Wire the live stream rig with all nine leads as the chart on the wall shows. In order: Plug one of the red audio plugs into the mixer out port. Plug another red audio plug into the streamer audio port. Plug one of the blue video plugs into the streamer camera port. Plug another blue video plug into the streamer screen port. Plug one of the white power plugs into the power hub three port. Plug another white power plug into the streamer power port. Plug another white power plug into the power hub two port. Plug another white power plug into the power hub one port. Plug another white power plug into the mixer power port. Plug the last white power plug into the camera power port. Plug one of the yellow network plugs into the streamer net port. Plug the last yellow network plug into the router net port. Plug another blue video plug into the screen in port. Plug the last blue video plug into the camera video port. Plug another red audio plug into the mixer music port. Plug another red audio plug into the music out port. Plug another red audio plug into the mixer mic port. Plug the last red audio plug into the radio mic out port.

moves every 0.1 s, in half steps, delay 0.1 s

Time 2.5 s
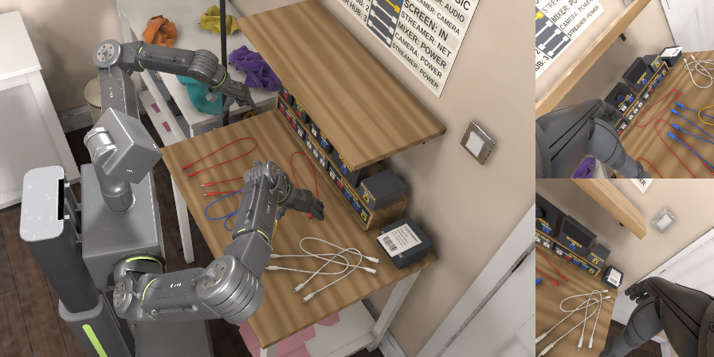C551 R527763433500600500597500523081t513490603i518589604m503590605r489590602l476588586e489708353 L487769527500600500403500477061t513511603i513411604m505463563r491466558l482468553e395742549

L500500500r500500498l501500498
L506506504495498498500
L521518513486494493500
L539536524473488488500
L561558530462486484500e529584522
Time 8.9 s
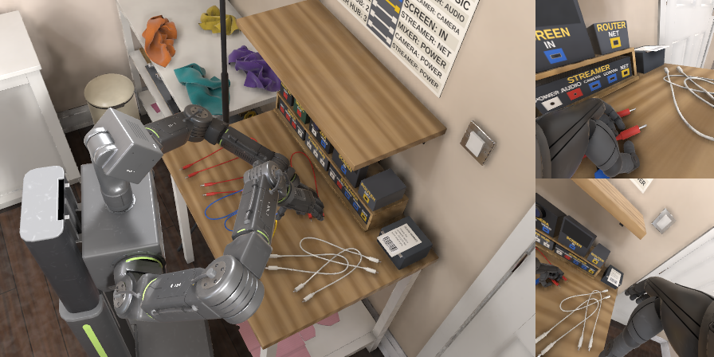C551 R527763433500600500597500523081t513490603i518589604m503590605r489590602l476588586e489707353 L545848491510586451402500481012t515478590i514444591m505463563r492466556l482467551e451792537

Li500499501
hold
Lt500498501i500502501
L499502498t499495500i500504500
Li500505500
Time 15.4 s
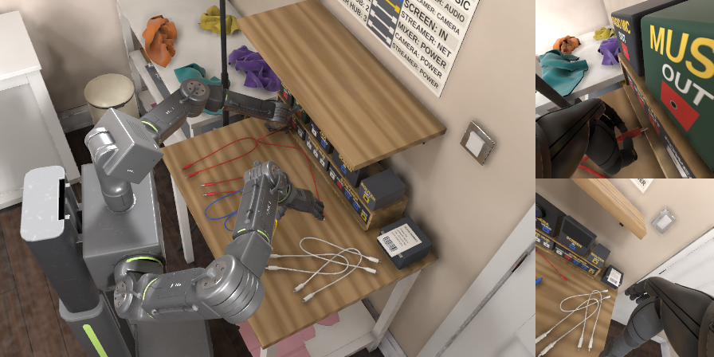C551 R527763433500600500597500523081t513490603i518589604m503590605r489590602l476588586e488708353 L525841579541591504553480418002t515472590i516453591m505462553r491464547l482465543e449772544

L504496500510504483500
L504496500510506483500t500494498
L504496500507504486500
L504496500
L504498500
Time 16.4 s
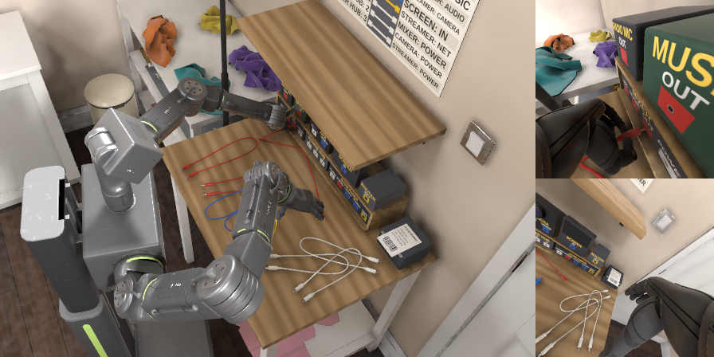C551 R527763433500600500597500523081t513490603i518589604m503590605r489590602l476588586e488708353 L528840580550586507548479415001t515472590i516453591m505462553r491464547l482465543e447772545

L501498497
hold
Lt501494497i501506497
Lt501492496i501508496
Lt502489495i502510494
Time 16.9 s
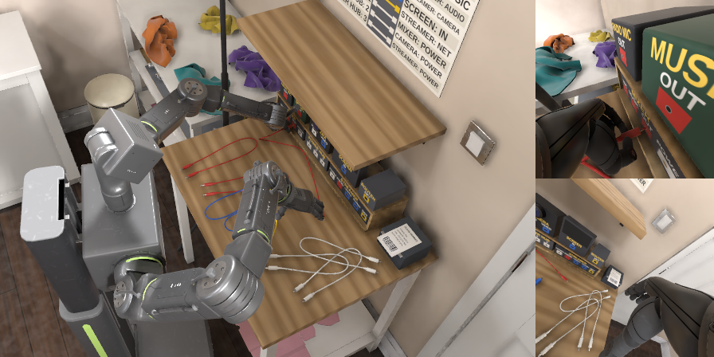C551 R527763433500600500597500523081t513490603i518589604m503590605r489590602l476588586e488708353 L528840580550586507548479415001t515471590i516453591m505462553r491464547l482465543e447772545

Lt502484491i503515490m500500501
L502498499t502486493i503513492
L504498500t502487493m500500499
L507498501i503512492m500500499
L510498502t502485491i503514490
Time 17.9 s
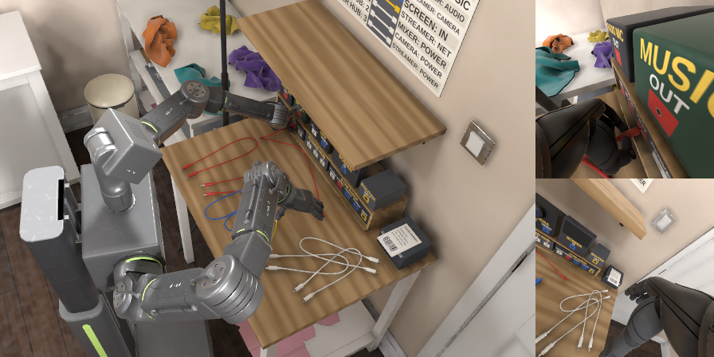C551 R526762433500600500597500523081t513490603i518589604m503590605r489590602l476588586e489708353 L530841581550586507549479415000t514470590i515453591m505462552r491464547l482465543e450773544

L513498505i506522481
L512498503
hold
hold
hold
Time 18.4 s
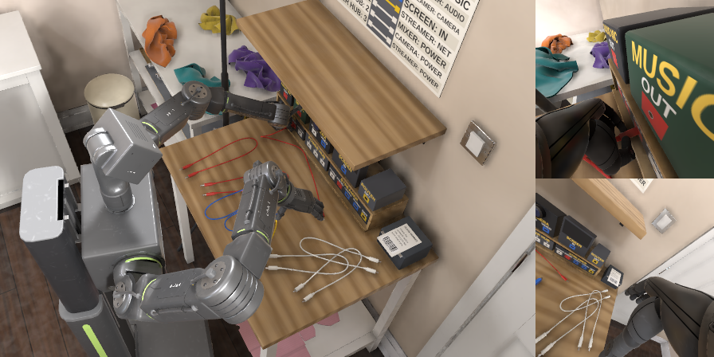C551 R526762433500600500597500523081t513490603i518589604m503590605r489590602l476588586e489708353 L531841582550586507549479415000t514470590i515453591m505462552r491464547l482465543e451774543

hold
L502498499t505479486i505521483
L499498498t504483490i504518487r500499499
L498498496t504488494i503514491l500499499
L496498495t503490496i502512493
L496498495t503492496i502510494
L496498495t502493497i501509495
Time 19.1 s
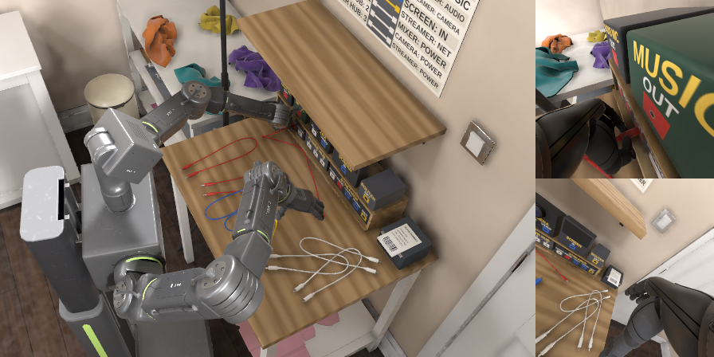C551 R527763433500600500597500523081t513490603i518589604m503590605r489590602l476588586e489708353 L531841581550586507548479415000t515471590i516453592m505462552r491463546l481464542e450773544

Lt501494498i500508495
Lt501495498i501507496l500500501
hold
Li501506497
hold
L498498496t500495498
Lt500497499i501504498
Lt500499499i500502499
Lt500501500i500499500
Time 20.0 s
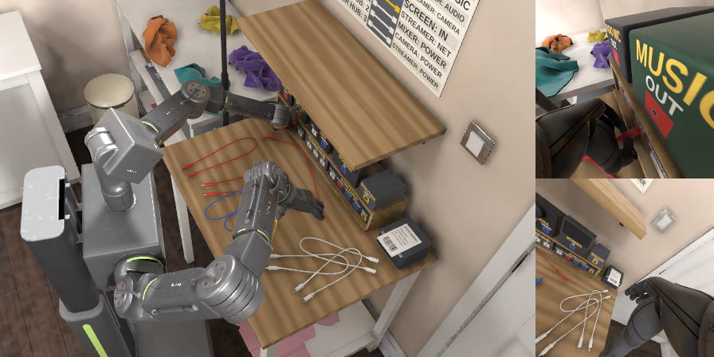C551 R527763433500600500597500523081t513490603i518589604m503590605r489590602l476588586e488708353 L530841581550586507548479415003t516473591i515452592m505462552r491463546l481464543e449773544

Lt500501500i500499500
Lt500502500i500498500
Lt500503500i500498500
Lt500505500i499493500m500500502r500501501l500501501
Lt499503500m500501505r500503503l501502502
Lt499501500r500501503l501501503
Lm500500505r500500505l501501504
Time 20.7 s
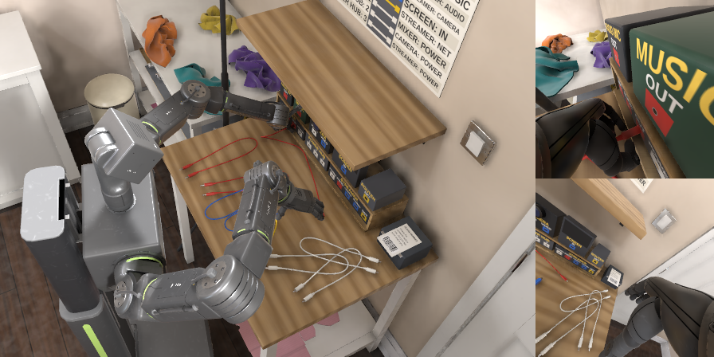C551 R527763433500600500597500523081t513490603i518589604m503590605r489590602l476588586e488708353 L530841581550586507548479415010t515477590i515445592m505463556r491466549l482466545e449773544

L497496497m500500505r500501505
L494490496m500500505r500500503l500500502e501492502
L489482494r500500502l500500501e492486506
L476468491r500500502l500500501e476476515
L459454485l500500501
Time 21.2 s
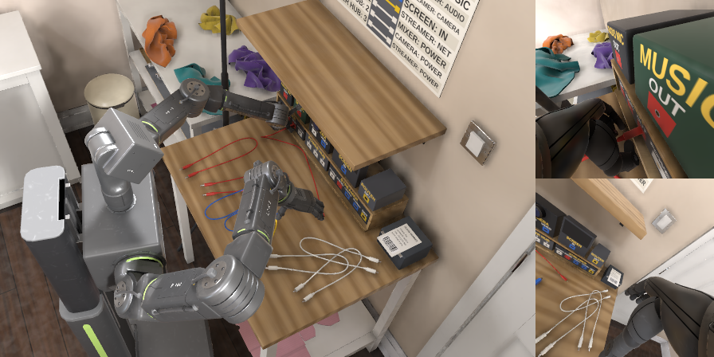C551 R527763433500600500597500523081t513490603i518589604m503590605r489590602l476588586e488707353 L529839581550586507548479415010t515477590i514444592m505463562r491466554l482466548e448771545

L439440476
L425432467
L414430459
L413432455l501500501
L424444461
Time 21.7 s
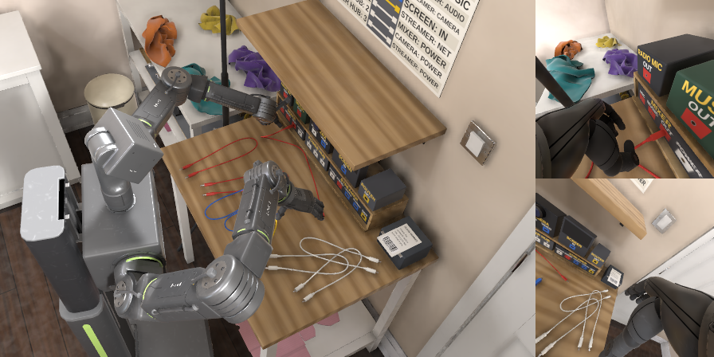C551 R527763433500600500597500523081t513490603i518589604m503590605r489590602l476588586e488707353 L516827575551586508548479415010t515477590i514444592m505463562r492466555l482466549e432765551

L441458469
L465474480l500501500
L482486488
Ll500501500
hold
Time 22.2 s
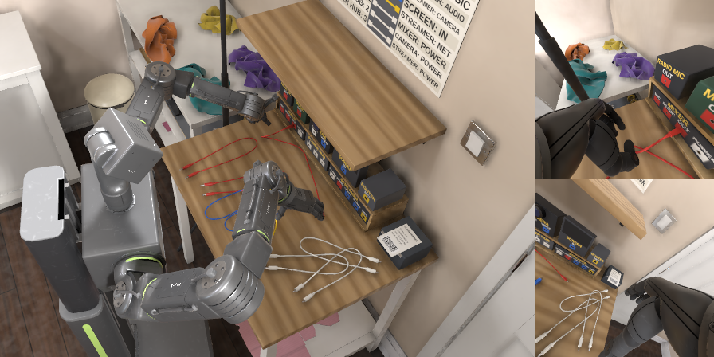C551 R527763433500600500597500523081t513490603i518589604m503590605r489590602l476588586e489708353 L508822571551586508548479415010t515477590i514444592m505463562r492466555l482467550e424764553

hold
B500499499
B502492491
B505478478
B509463463
B511452451
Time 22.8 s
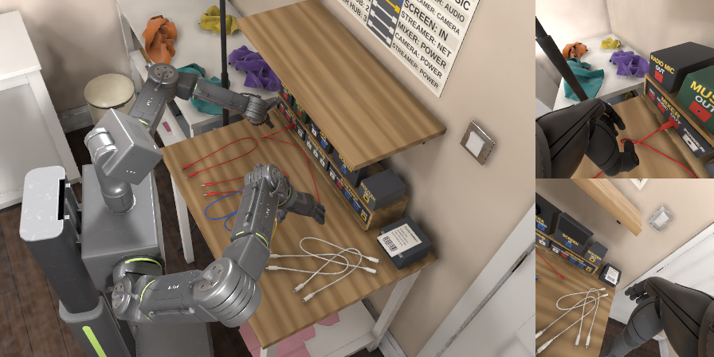C551 R529762424500600499598500519081t513490603i518589604m503590605r489590602l476588586e488708340 L516822563551586505545478413010t515477590i514444592m505463562r492466555l482467550e436764544

B511446444
B511445445
B511451450
B509461461
B505476475
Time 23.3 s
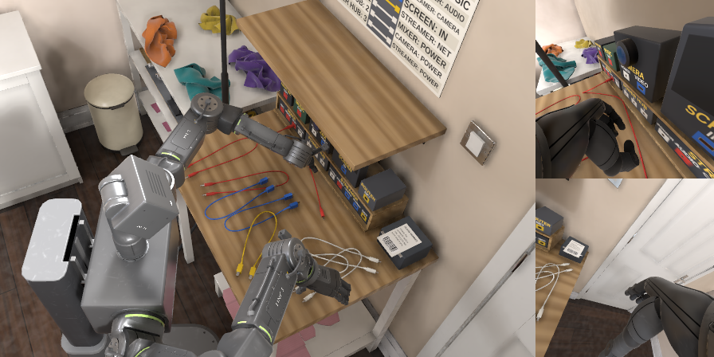C551 R539763373500600500600500500081t513490603i518589604m503590605r489590602l476588586e482707303 L553821512551586496527479406010t515477590i514444592m505463562r492466555l482467550e468764512

hold
hold
hold
hold
hold
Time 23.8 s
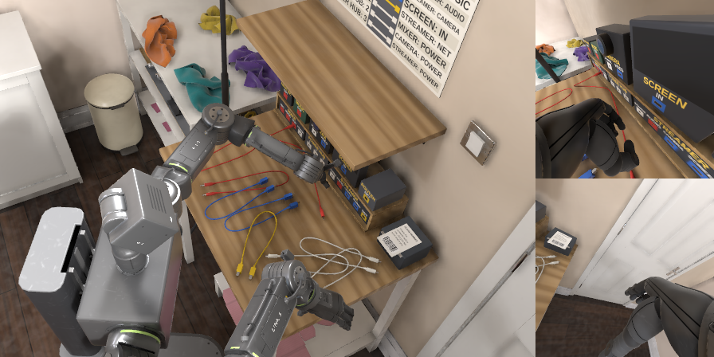C551 R539762368500600499600500497081t513490603i518589604m503590605r489590602l476588586e481707300 L556822506551586494525479406010t515477590i514444592m505463562r492466555l482467550e470764509

hold
hold
hold
hold
hold
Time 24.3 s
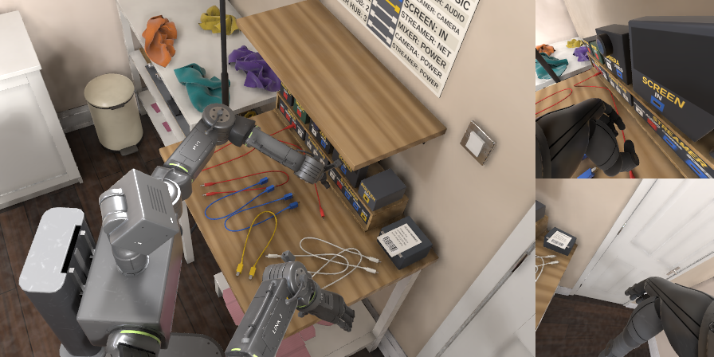C551 R539763367500600500600500497081t513490603i518589604m503590605r489590602l476588586e481707300 L557822505551586494525479405010t515477590i514444592m505463562r492466555l482467550e471764509

hold
L498498496502508499500t500501500i500499500
L498500494502516499500
L497504493504532500500
L497508488506548499500
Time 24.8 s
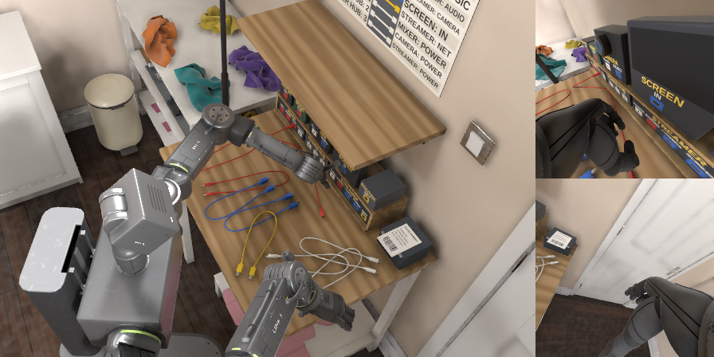C551 R539763367500600500600500497081t513490603i518589604m503590605r489590602l476588586e481707300 L557822505550586492520480404011t515477590i514443592m505463562r492466555l482467550e469764510

L498510486508562499500
L499510483510570498500
L498510481509576496500
L498512481509578496500
L498512481508578494500
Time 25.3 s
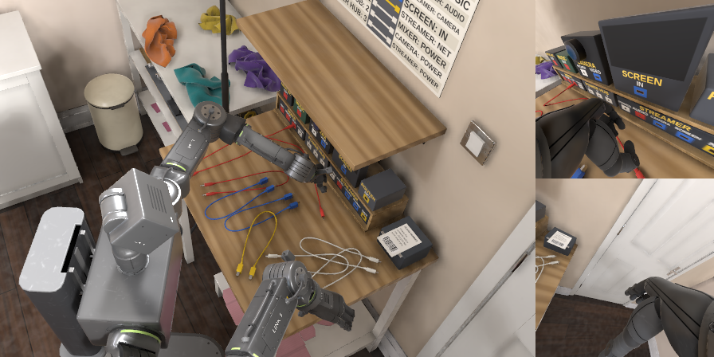C551 R539763367500600500600500497081t513490603i518589604m503590605r489590602l476588586e481708300 L557824501544587477478485404012t515477590i514443592m505463562r492466555l482467550e461765512

L498512481508578492500
L498512481508578492500
L498510481507578491500
L498510481507578491500
L498512481504578489500
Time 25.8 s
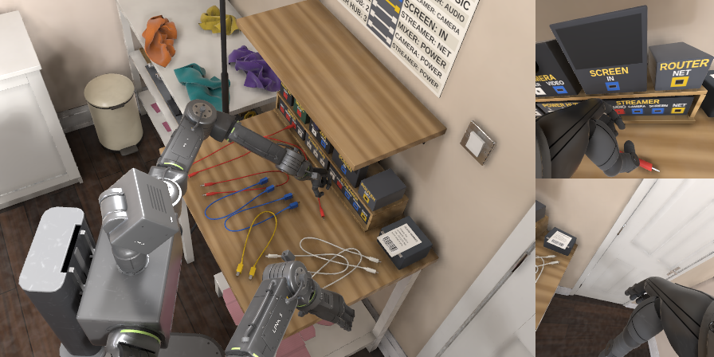C551 R539763367500600500600500497081t513490603i518589604m503590605r489590602l476588586e481708300 L556827497530587461432491427012t515477590i514443592m505463562r492466555l482467550e456765514

L499512483504578489500
L502512484503574488500
L503520486503564488500
L503532488502552488500
L501544493500536491500
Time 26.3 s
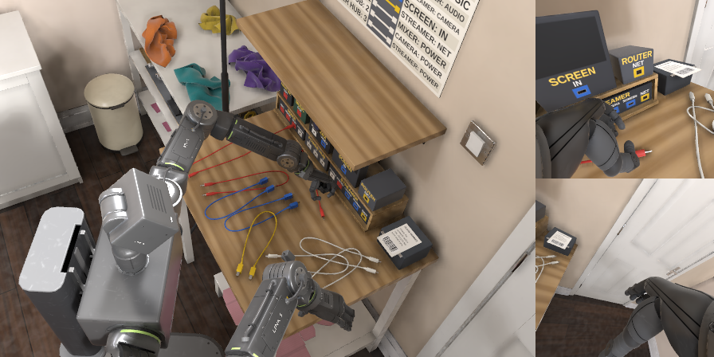C551 R539763367500600500600500497081t513490603i518589604m503590605r489590602l476588586e481708300 L556831493513587452405497468012t515477590i514443592m505463562r492466555l482467550e458766513

L500552496
L498550496501510497500e527512493
L498538496
L498522496
L497510499
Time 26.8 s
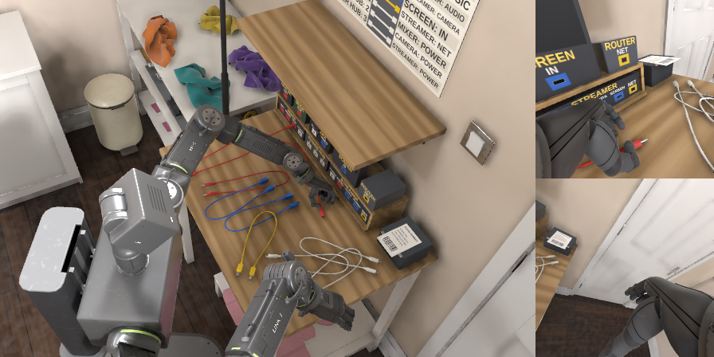C551 R539763367500600500600500497081t513490603i518589604m503590605r489590602l476588586e481708300 L556840493510586451402500480012t515477590i514443592m505463562r492466555l482467550e463769512

hold
hold
hold
hold
L499504498
L499510498
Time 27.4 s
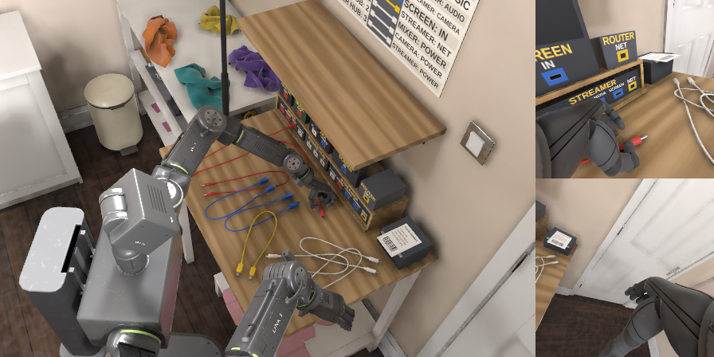C551 R539763367500600500600500497081t513490603i518589604m503590605r489590602l476588586e481708300 L556842493510587451402500480012t515477590i514443592m505463562r492466555l482467550e463769512

L497518499
L497524499500498500500
L497526499
L497524499
L497520499
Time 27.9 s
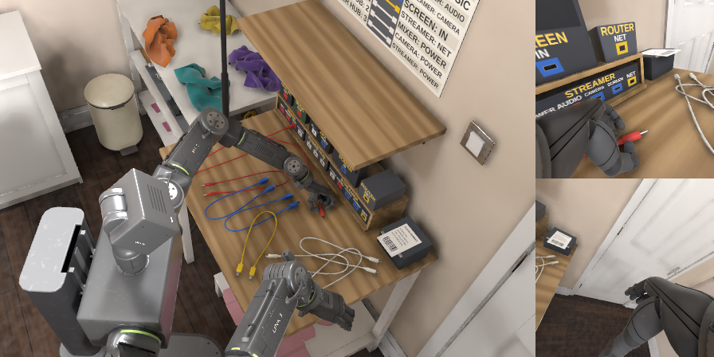C551 R539763367500600500600500497081t513490603i518589604m503590605r489590602l476588586e481708300 L556846493510586451402500480012t515477590i514443592m505463562r492466555l482467550e464771511

L499514498
L499508498
hold
Lt499501500
hold
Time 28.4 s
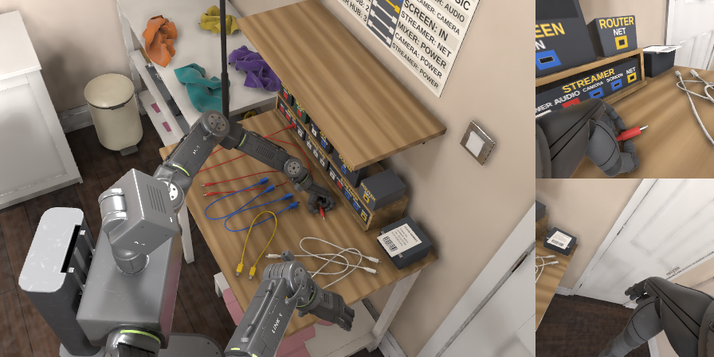C551 R539763367500600500600500497081t513490603i518589604m503590605r489590602l476588586e481708300 L556848493510586451402500479012t515478590i515444591m505463562r492466555l482467550e465772511

hold
Li499499501
Lt499496501i500504501
L497500497
Lt500496500i501505500
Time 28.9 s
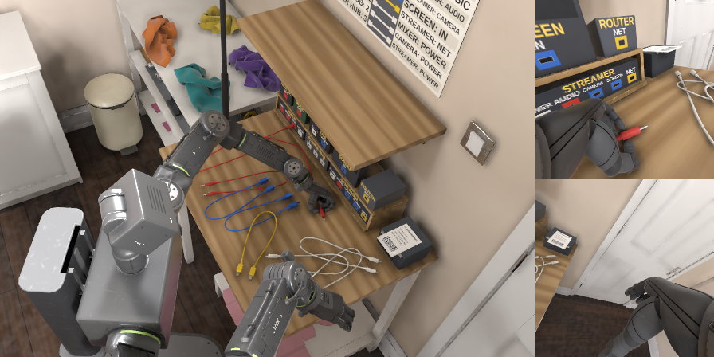C551 R539763367500600500600500497081t513490603i518589604m503590605r489590602l476588586e481708300 L556848493510586451402500479009t515476591i515446592m505463562r492466555l482467550e465772511

Lt500497500i501505500
L499500498i500505500
Lt499498500i500505500
Lt499497500i500505500
Lt499499500i500500501
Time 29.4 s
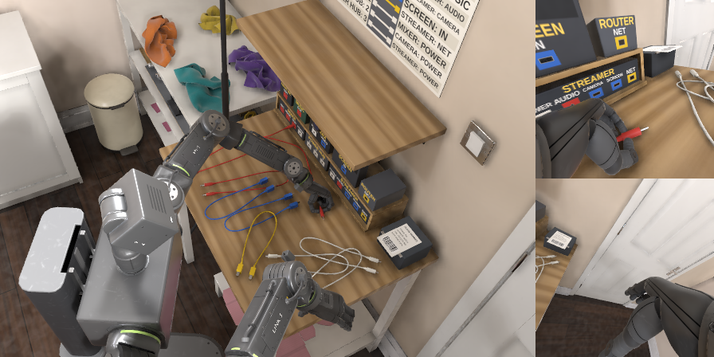C551 R539763367500600500600500497081t513490603i518589604m503590605r489590602l476588586e481708300 L556848493510586451402500479003t515473591i515452592m505463562r492466555l482467550e465772511

Lt500497498i501504498
Lt500492496i501508495m500500497r500500498l500499498
Lt501489494i502512493l501500498
Lt501489495r500500498l501500498
L497494499i502510495m500500497r500500498l501500498
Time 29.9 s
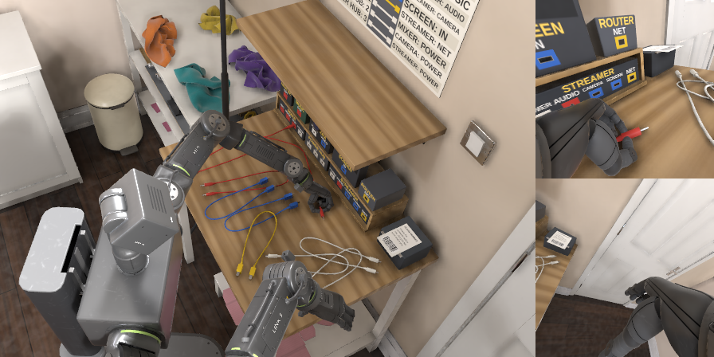C551 R539763367500600500600500497081t513490603i518589604m503590605r489590602l476588586e481708300 L556848493510586451402500479001t515472590i517454591m506463560r492466553l482467548e465772511

L497486499t500492497i500508496r500500498
L499470498t500495498i500505498m500500497r500500498l500500498
L498452496m500500497r500500498l500500498
L498428496500498500500r500500498
L496418500499494503500t500495498m500500498r500500498l500499498
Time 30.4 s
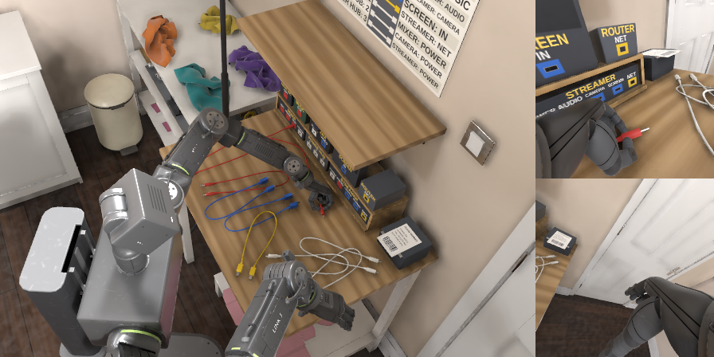C551 R539763367500600500600500497081t513490603i518589604m503590605r489590602l476588586e481708300 L556842493510587451402500479001t515472590i516454592m506463555r492466550l482467545e463769512

L496420502498486505500t501494498i501506497m500500498r500499498
L494438502499476507500t501493497i501507496m500499498
L495460504498468512500t501492496i501508495r500499499l500499499
L493480505497460514500t501491495i502509494r500499499
L494490507497456514500t501489495i502510494
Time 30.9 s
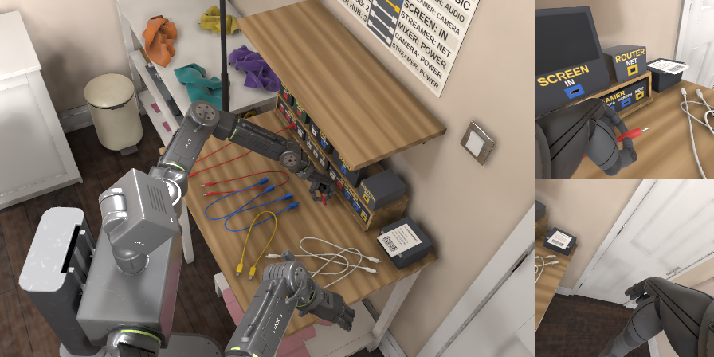C551 R539763367500600500600500497081t513490603i518589604m503590605r489590602l476588586e481708300 L555831494513587452407494464001t515472590i516454591m506462553r492465548l482465543e458765513

L493496509497452514500
L493496509497452514500r499499499
L495496509495452513500t501490495i501509494
L495496509495452513500t501491496i501508495
L495496509493452514500t500495498i499505497
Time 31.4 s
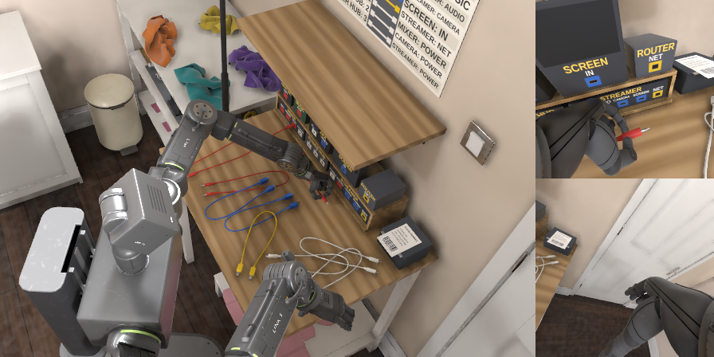C551 R539763367500600500600500497081t513490603i518589604m503590605r489590602l476588586e481708300 L555831496519587454424484438001t514472590i519454592m506462553r491464547l482465543e457765513

L493498509493452514500t501495498
L492498508490452513500
L492498508490452513500i500504498
L492498508490452511500
L492498508490452511500
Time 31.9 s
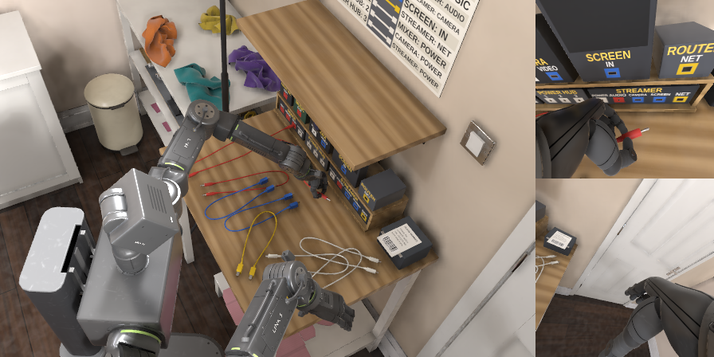C551 R539763367500600500600500497081t513490603i518589604m503590605r489590602l476588586e481708300 L554831498526586456449474418002t515472591i516454592m506462553r491464547l482465543e459765513

L492498508490452511500e519492498
L494498507489452509500
L494498507489452509500
L492498508486452508500
L492498508486452508500
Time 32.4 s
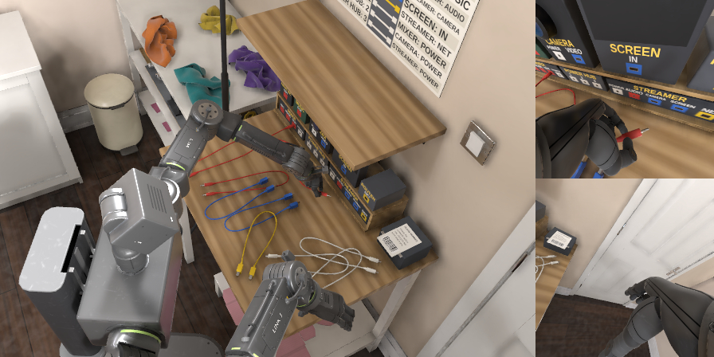C551 R539763367500600500600500497081t513490603i518589604m503590605r489590602l476588586e481707300 L553831500534585459480464409002t515472591i516454592m506462553r491464547l482465543e462764512

L492498508485452506500
L494498507485452506500
L494498507485452505500
L494498507486452504500
L492498508486452502500
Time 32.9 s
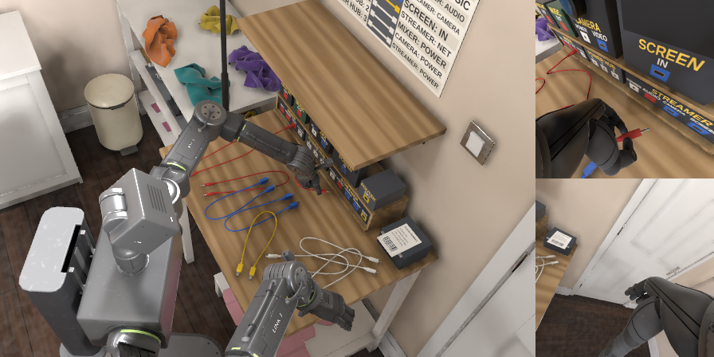C551 R539763367500600500600500497081t513490603i518589604m503590605r489590602l476588586e481707300 L552831502544582463511454412002t515472591i516454592m506462553r491464547l482465543e464764512

L494498507486452502500
L492498508485452500500
L496500506485454500500
L500504511487458499500
L510512513488466498500
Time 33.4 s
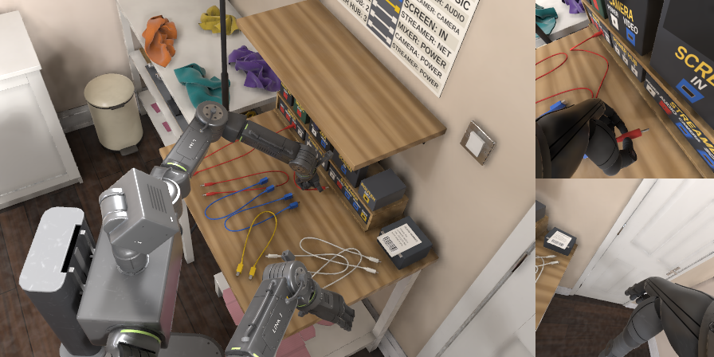C551 R539763367500600500600500497081t513490603i518589604m503590605r489590602l476588586e481707300 L552831504554579470537446425002t515472591i516454592m506462553r491464547l482465543e466764511

L522524516493476499500
L533534521
L540540522t502494497e550508478
L539540520t502493496i501506497e553508477
L533532516t501492496i501507497
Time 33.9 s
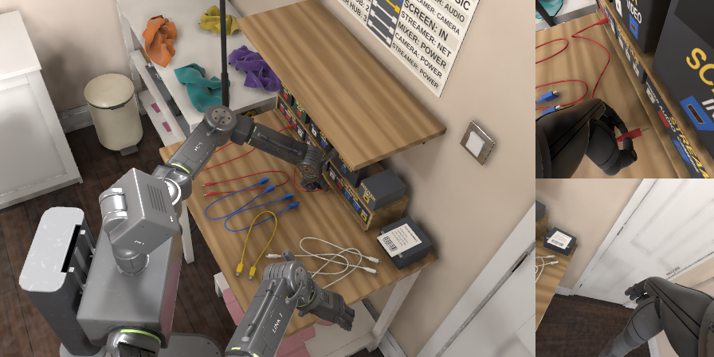C551 R539763367500600500600500497081t513490603i518589604m503590605r489590602l476588586e481707300 L559838508557578473545443431002t515472590i516454592m506462553r491464547l482465543e473765508

L522520510t501491496i502508496
L511510506t501490495i502509495
hold
Lt501494497i499506496
Lt501495498i497505497
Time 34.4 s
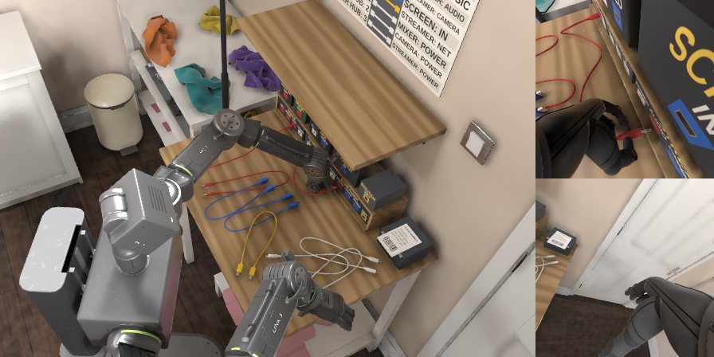C551 R539763367500600500600500497081t513490603i518589604m503590605r489590602l476588586e481708300 L562841510557578474545443431002t515472590i519454592m506462553r491464547l482465543e477766506

hold
hold
Li501504498
hold
L500496500501498497500t501494497i501505497
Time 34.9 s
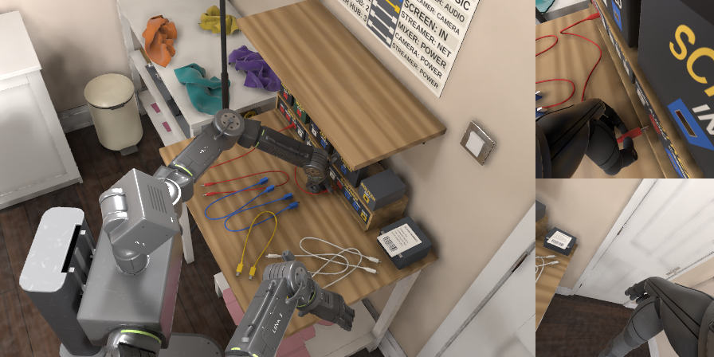C551 R539763367500600500600500497081t513490603i518589604m503590605r489590602l476588586e481708300 L562841510557578474545443431002t516472591i516454592m506462553r491464547l482465543e477766506

L502494504504498494500
L504494505504498489500t501492497i501507497
L504494505
L503496503504500494500t500493497
L505498502
